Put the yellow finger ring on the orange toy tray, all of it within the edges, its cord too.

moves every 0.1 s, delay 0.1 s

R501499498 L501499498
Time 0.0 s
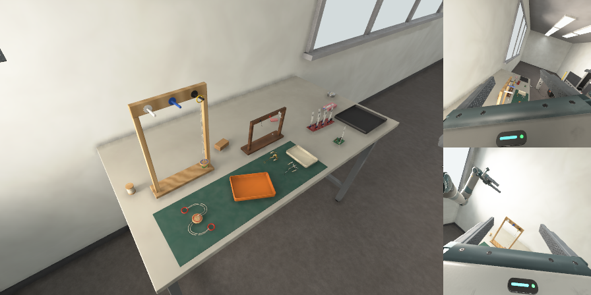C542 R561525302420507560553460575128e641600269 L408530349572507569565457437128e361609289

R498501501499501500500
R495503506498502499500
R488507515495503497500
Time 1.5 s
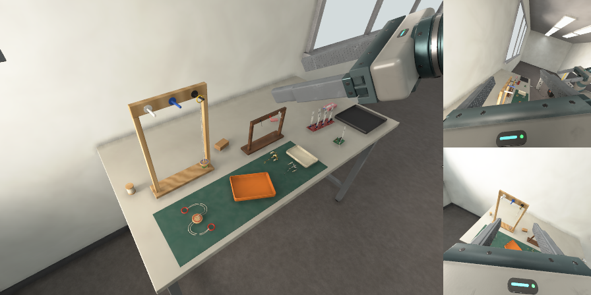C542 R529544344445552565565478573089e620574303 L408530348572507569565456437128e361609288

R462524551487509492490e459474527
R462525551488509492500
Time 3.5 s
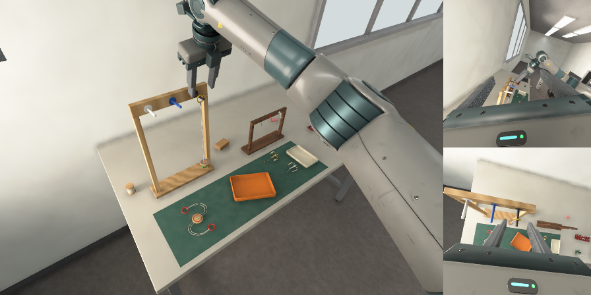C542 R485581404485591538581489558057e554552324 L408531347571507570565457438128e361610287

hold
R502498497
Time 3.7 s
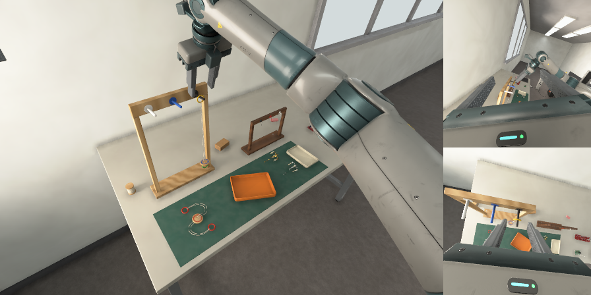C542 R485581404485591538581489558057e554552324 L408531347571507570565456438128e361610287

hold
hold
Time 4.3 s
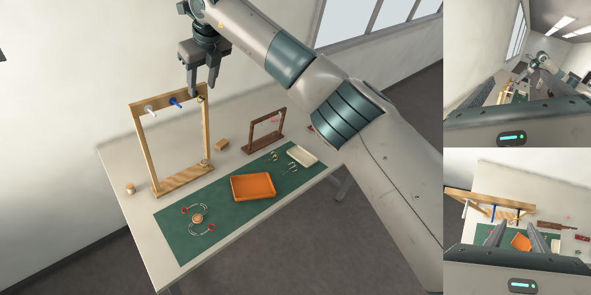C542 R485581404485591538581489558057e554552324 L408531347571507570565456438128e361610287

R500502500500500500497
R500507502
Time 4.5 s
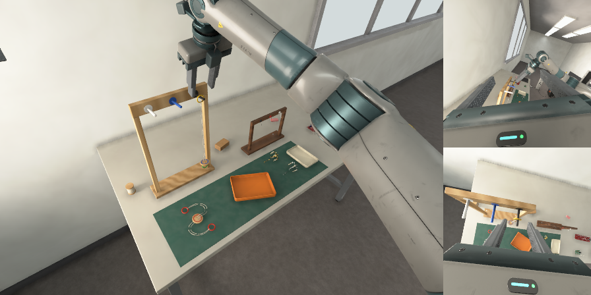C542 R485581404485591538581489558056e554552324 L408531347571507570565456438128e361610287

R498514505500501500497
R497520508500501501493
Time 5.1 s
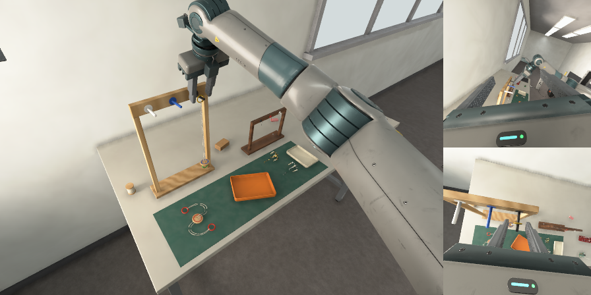C542 R483590408484591538581490557047e551555324 L408531347571507570565456438128e361610287

R499508503
hold
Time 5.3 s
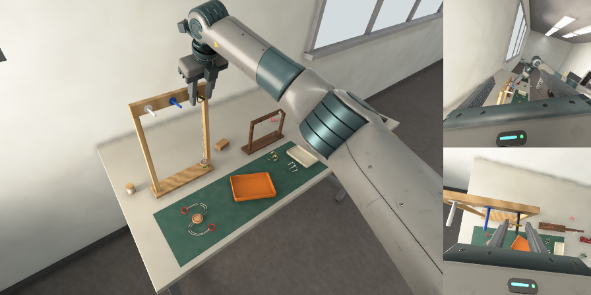C542 R483593409484591538582490557047e550556324 L408531347571507570565456438128e361610287

hold
R501499498500500500494
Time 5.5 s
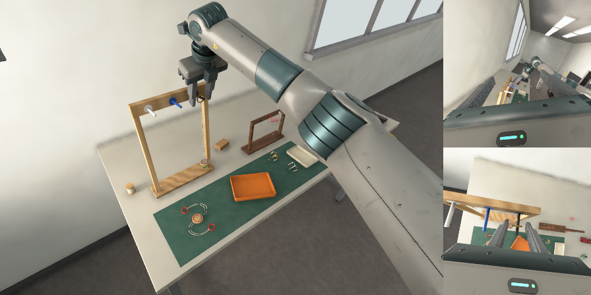C542 R482594409484591538581490557047e550557324 L408531347571507570565456438128e361610287

hold
R501499498500500500494
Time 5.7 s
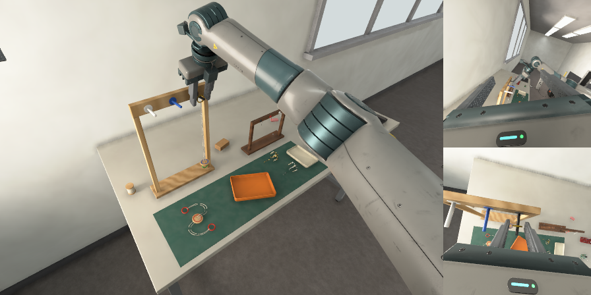C542 R482594409484591538581490557041e550557324 L408531347571507570565456438128e361610287

hold
R501499498501500500494
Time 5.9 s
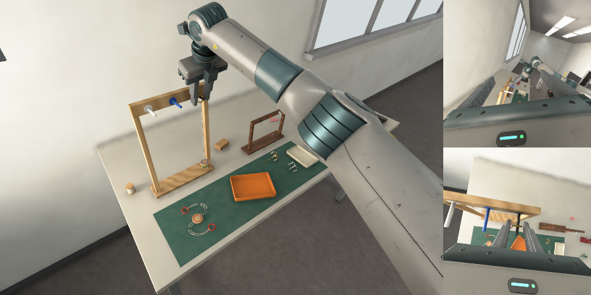C542 R482594409484591538581490557035e550557324 L408531347571507570565456438128e361610287

hold
R502499498500500500494
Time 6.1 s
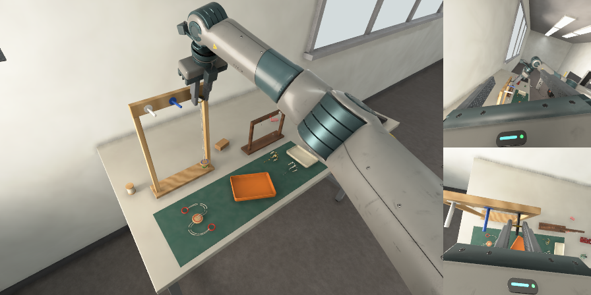C542 R482594409484591538581490557029e550557324 L408531347571507570565456438128e361610287

hold
hold
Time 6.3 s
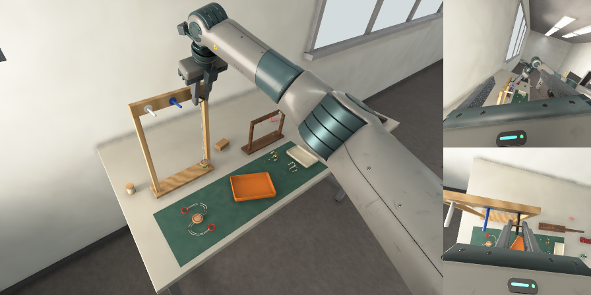C542 R483594409484591538581490557027e550557324 L408531347571507570565456438128e361610287

hold
R501498498500500500494
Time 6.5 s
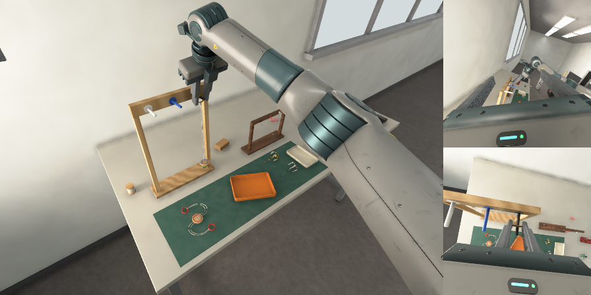C542 R483594409484591538581490557027e550557324 L408531347571507570565456438128e361610287

R501497497e495503499 Le501502500
R503495495
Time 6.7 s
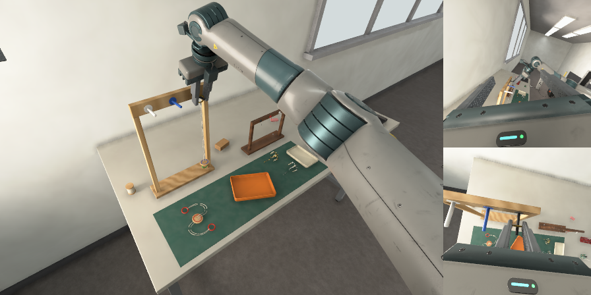C542 R483594409484591538581490557027e550557324 L408531347571507570565456438128e361610287

R505494491
R509494487
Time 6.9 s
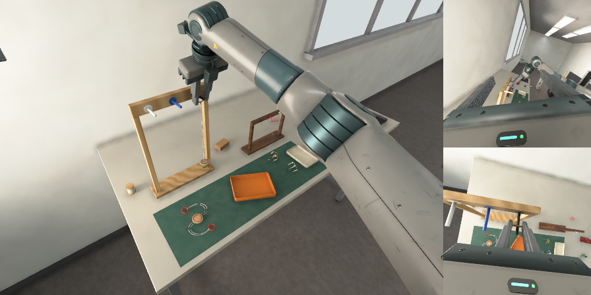C542 R483593409484591538581490557027e550558324 L408531347571507570565456438128e361610287

R512494483
R515495481
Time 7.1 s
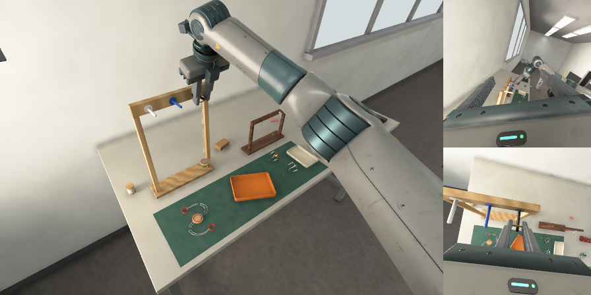C542 R484592407484591538581490557027e552558324 L408531347571507570565456438128e361610287

R518495480
R521496479500501500500
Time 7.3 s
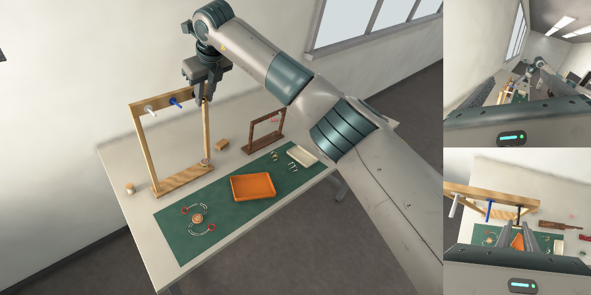C542 R486591404484591539582490557027e556560324 L408531347571507570565456438128e361610287

R525496480499502500500
R531496480499503500500
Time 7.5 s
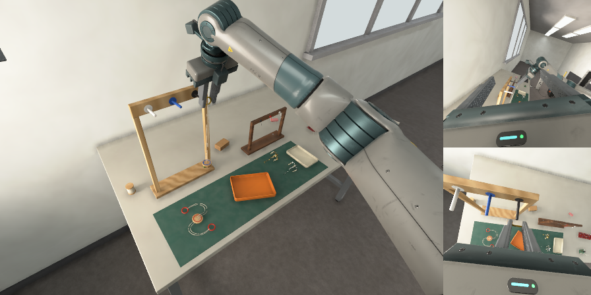C542 R490591401485591539582490557027e561561324 L408531347571507570565456438128e361610287

R537496482499505500500
R542497483499506500500
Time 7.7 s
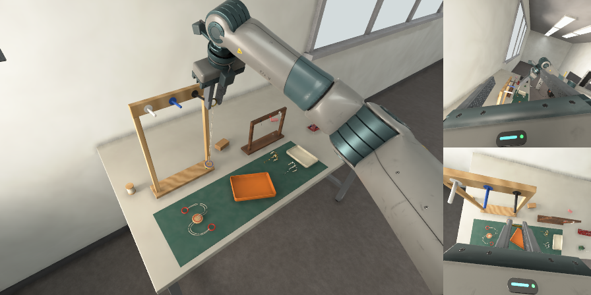C542 R495590398485591539583490555027e566563324 L408531347571507570565456438128e361610287

R545499486498506500500
R545503490498507500500
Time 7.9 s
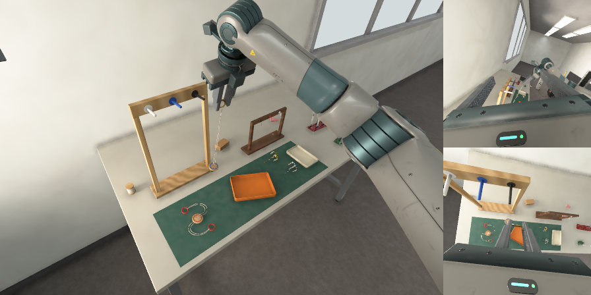C542 R502590395487591539585490552027e572564324 L408531347571507570565456438128e361610287

R544508495498507499500
R542513499498507499500e523512494
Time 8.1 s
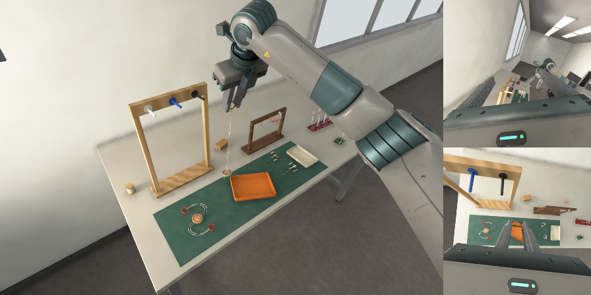C542 R509591394488591539587491549027e578565323 L408531347571507570565456438128e361610287

R540515501499507499500e520514494
R536517502499507500500
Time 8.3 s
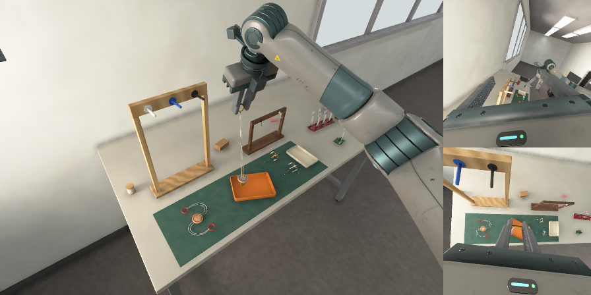C542 R516593394490592538589491546027e582567322 L407531348571507570565456438128e361610287

R532517501499506500500
R527516501499505500500
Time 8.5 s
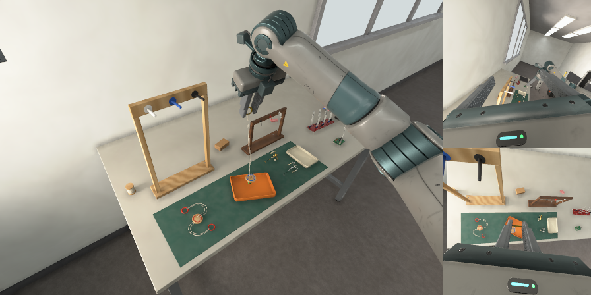C542 R521596395492592538590491542027e586570321 L407532348571507570565456438128e361610287

R521515500499504499500
R516512500500503499500
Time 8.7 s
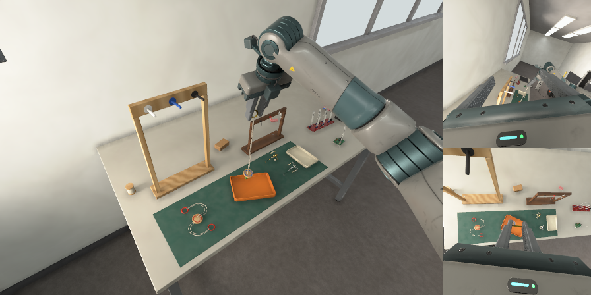C542 R526599395493592538591491540027e589572319 L407532347571507570565456438128e361610287

R510508500
R506504499
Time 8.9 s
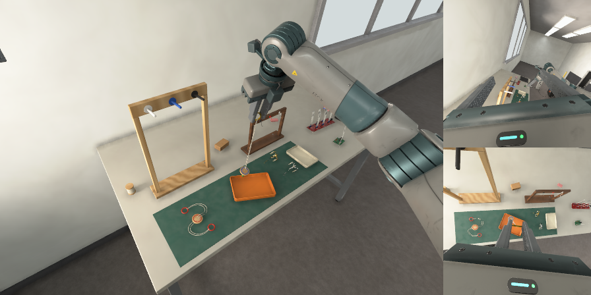C542 R528601396494593537592491538027e590573319 L407532348571507570565456438128e361610287

hold
hold
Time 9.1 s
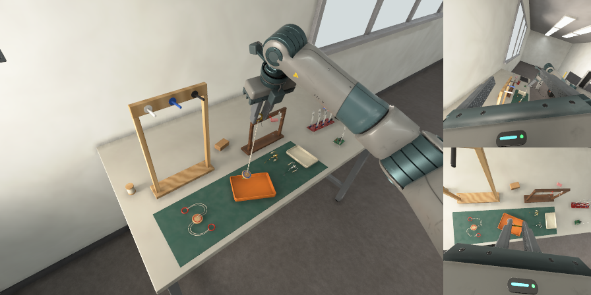C542 R529602396494592538592490538027e591574318 L407532348571507570565456438128e361610287

hold
hold
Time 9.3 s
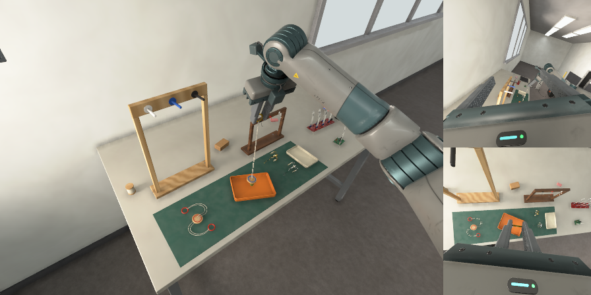C542 R529602396494592538592490538027e592574318 L407532347571507570565456438128e361610287

hold
hold
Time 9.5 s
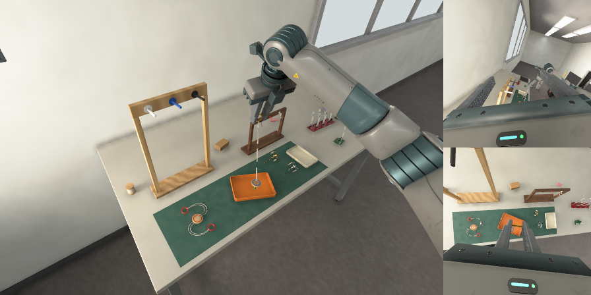C542 R529602396494592538592490538027e592574318 L407532348571507570565456438128e361610287

hold
hold
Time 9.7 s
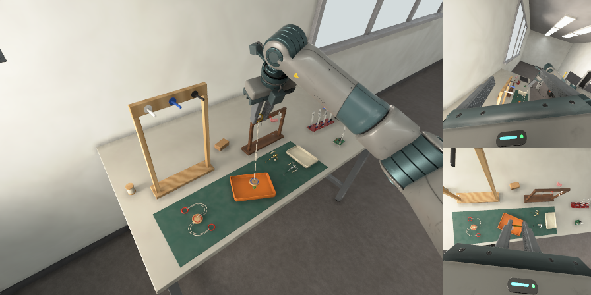C542 R529602396494592538592490538027e592574318 L407532348571507570565456438128e361610287

hold
hold
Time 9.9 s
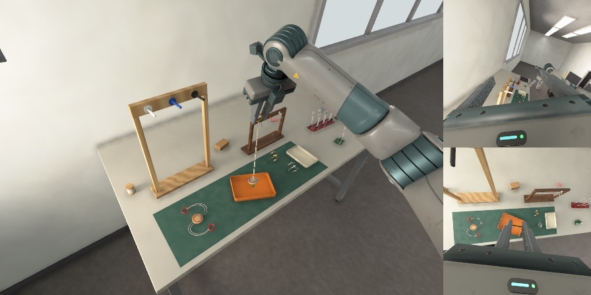C542 R529602396494592538592490538027e592574318 L407532348571507570565456438128e361610287

hold
hold
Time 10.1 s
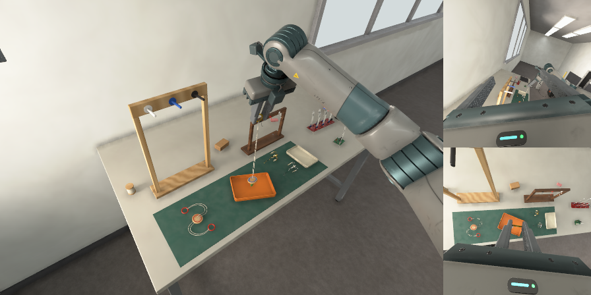C542 R529602396494592538592490538027e592574318 L407532348571507570565456438128e361610287

hold
hold
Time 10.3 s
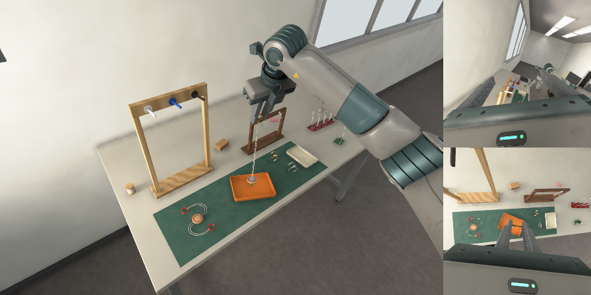C542 R529602396494592538592490538027e592574318 L407532348571507570565456438128e361610287

hold
hold
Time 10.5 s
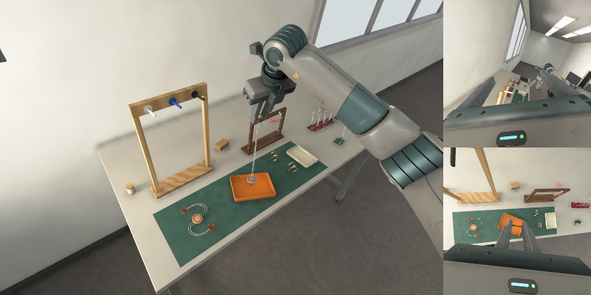C542 R529602396494592538592490538027e592574318 L407532348571507570565456438128e361610287

hold
hold
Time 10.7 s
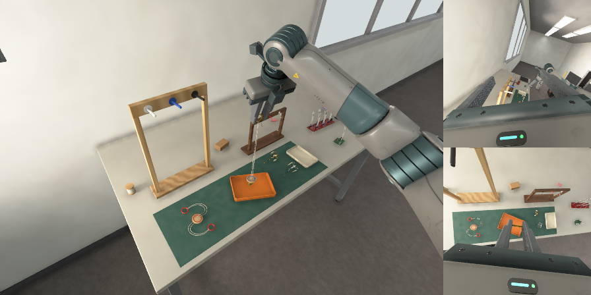C542 R529602396494592538592490538027e592574318 L407532348571507570565456438128e361610287

hold
hold
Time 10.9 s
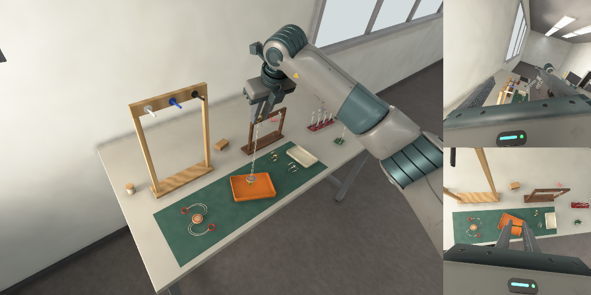C542 R529602396494592538592490538027e592574318 L407532348571507570565456438128e361610287

hold
hold
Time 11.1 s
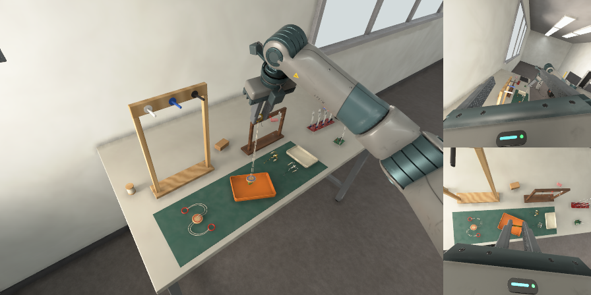C542 R529602396494592538592490538027e592574318 L407532348571507570565456438128e361610287

hold
hold
